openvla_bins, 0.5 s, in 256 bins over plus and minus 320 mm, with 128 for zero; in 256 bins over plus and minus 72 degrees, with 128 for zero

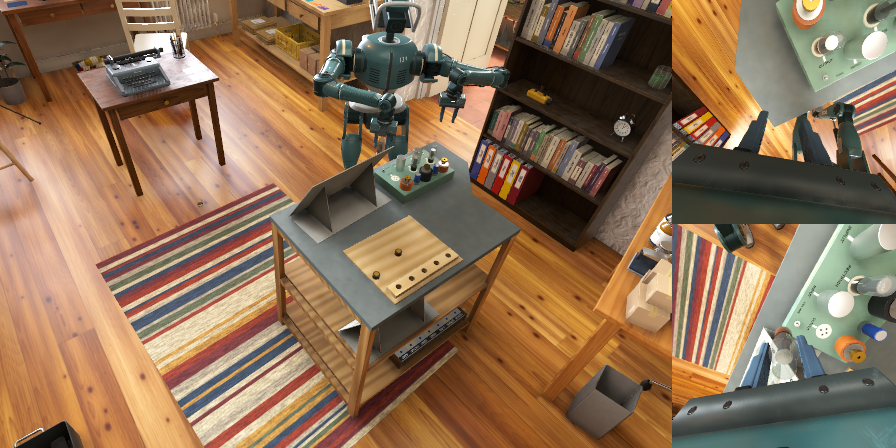R 196 -339 1922, -5 70 71, 98 17 -10, 36. L 513 -483 2041, -4 70 71, -100 -9 3, 44. Base. Camera 1282, 5 -71 -70

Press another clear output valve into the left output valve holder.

147 143 122 125 183 182 66 128 128 128 128 128 128 102 128 128 128
